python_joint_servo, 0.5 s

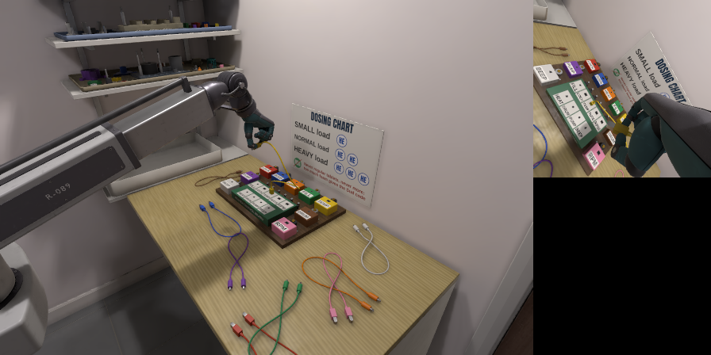R joints 1 104 204 -5 -76 -14, 790 -25 302, -14 -21 -97, 97 14 -18, 0, tips 17 36 105, 19 58 104, 7 33 70, -8 29 65, -16 31 56. Torso joints 702. Base. Camera 200 -681 693, 60 63 -49, 72 -70 -3
arm.servo_j([0.019, 1.816, 0.204, -0.080, -1.323, -0.239])
arm.gripper.move(0.000)
arm.move_thumb(0.017, 0.036, 0.105)
arm.move_index(0.019, 0.058, 0.104)
arm.move_middle(0.007, 0.033, 0.070)
arm.move_ring(-0.008, 0.029, 0.065)
arm.move_little(-0.016, 0.031, 0.056)
torso.move(0.702)
base.move(0.000, 0.000, 0.000)

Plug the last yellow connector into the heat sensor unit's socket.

arm.servo_j([-0.014, 1.714, 0.268, -0.461, -1.204, -0.129])
arm.move_thumb(0.020, 0.056, 0.090)
arm.move_index(0.024, 0.038, 0.088)
arm.move_ring(-0.008, 0.029, 0.063)
arm.move_little(-0.016, 0.031, 0.057)
